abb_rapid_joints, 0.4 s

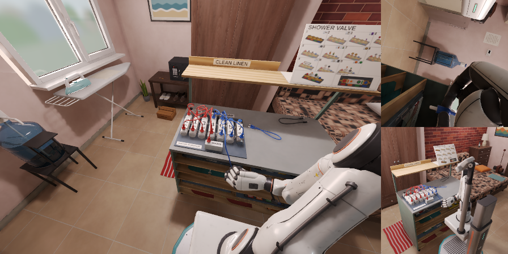R joints 38 28 139 39 93 91, 442 34 840, 77 51 -39, -54 84 2, 0, tips 24 51 154, 26 79 156, 9 64 90, -14 61 80, -31 59 73. Torso joints 470. Base. Head 14 43. Camera 22 175 1541, 71 17 -69, 23 -97 0
MoveAbsJ [37.7,28.2,138.6,38.8,92.5,90.6], vmax, fine, tool0;
g_MoveTo 0.0;
Set_thumb [24.4,51.5,153.8];
Set_index [26.5,79.4,156.1];
Set_middle [9.2,63.6,89.6];
Set_ring [-14.3,60.6,80.0];
Set_little [-31.2,59.4,72.6];
Set_torso [469.7];
Set_base [0.0,0.0,0.0];
Set_head [13.5,43.4];

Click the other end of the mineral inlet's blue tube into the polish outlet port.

MoveAbsJ [40.2,7.6,138.9,27.7,95.9,104.3], vmax, fine, tool0;
Set_thumb [28.0,76.0,140.2];
Set_index [30.6,56.2,141.3];
Set_middle [9.2,63.4,89.9];
Set_ring [-14.3,61.5,79.1];
Set_little [-30.8,59.7,72.4];
